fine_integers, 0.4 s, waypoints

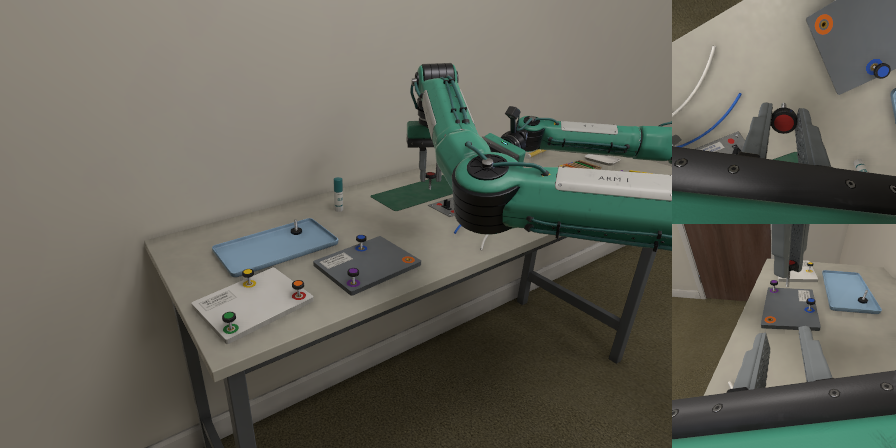R 728 155 164, -7 97 -24, 97 12 22, 30. L 723 300 184, -1 -1 -100, 58 82 -1, 24. Camera -41 1001 590, 77 -45 -46, -52 -85 -3
72799,15492,16414,-11888,-16015,-11827,2983,72267,29983,18426,-9503,-29895,124,2369

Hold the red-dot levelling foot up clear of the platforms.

74263,18022,14409,-13237,-11703,-13145,2983,74404,25522,17849,-20653,-23749,96,1882
